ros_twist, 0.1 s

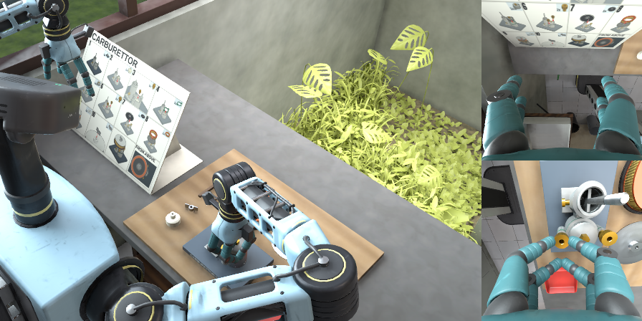R 382 -125 104, 0 0 -100, 100 -5 0, 16, tips 19 -16 130, 19 16 131, -19 6 128, -19 -6 128. L 371 432 274, 0 0 -100, 0 -100 0, 112, tips 19 66 131, 19 -66 131, -19 -66 131, -19 66 131. Base. Camera -143 -593 1054, 55 48 -69, 69 -73 4

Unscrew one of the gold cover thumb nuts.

right_twist: {linear: {x: 0.009, y: 0.004, z: 0.000}, angular: {x: -0.01, y: 0.02, z: 0.68}}
right_gripper: {position: 0.001}
right_thumb: {thumb_x: 0.001, thumb_y: -0.060, thumb_z: 0.020}
right_index: {index_x: 0.000, index_y: 0.100, index_z: 0.040}
right_middle: {middle_x: 0.000, middle_y: 0.050, middle_z: 0.020}
right_ring: {ring_x: 0.000, ring_y: -0.050, ring_z: 0.020}
left_twist: {linear: {x: 0.000, y: 0.000, z: 0.000}, angular: {x: 0.00, y: 0.00, z: 0.00}}
left_gripper: {position: 0.112}
left_thumb: {thumb_x: 0.000, thumb_y: 0.000, thumb_z: 0.000}
left_index: {index_x: 0.000, index_y: 0.000, index_z: 0.000}
left_middle: {middle_x: 0.000, middle_y: 0.000, middle_z: 0.000}
left_ring: {ring_x: 0.000, ring_y: 0.000, ring_z: 0.000}
cmd_vel: {linear: {x: 0.000, y: 0.000}, angular: {z: 0.00}}
